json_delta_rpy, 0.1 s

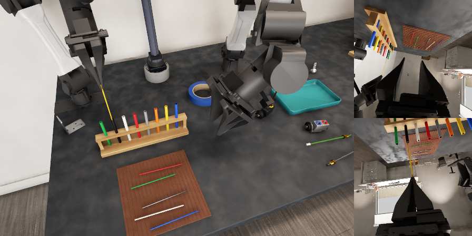R 298 -194 227, 72 5 -70, -8 100 -2, 2. L 441 45 148, -2 -73 -68, 100 0 -2, 40. Camera 736 -145 540, -65 20 -73, 31 95 -2

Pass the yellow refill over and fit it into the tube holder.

{"right": {"position": {"x": 0.7, "y": 0.5, "z": -1.6}, "rotation": {"roll": -0.2, "pitch": 0.3, "yaw": 0.0}, "grip": 0.00}}
